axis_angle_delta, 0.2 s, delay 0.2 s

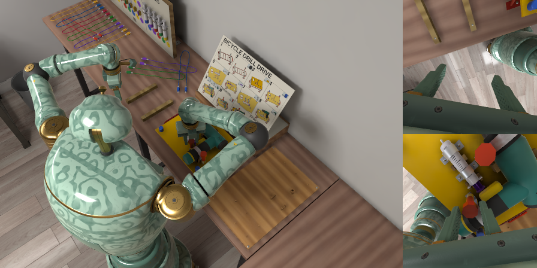R 392 -69 145, 0 0 -100, 69 -73 0, 33. L 407 302 226, 0 -1 -100, -78 -62 0, 81. Base. Camera -256 -516 1349, 48 29 -83, 52 -85 0

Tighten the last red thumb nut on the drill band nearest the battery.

right position: 0.0 0.1 0.0; rotation: -0.01 0.00 1.00 48.7
left position: 0.0 0.0 0.0
base: 0.0 0.0 0.0
